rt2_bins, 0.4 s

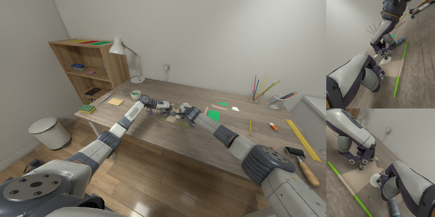R 720 139 12, 26 21 -94, 87 38 32, 0, tips 21 44 81, 17 48 124, 6 44 74, -10 40 67, -22 39 60. L 702 218 12, 24 -33 -91, -53 74 -41, 0, tips 21 -44 81, 17 -47 124, 6 -43 74, -10 -41 66, -22 -38 59. Base. Camera 128 32 550, 72 30 -63, 38 -92 0

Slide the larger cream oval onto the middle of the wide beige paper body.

0 123 149 128 128 128 128 255 128 128 128 128 128 128 128 128 128 128 128 128 128 128 128 128 128 128 128 128 128 255 128 128 128 128 128 128 128 128 128 128 128 128 128 128 128 128 128 128
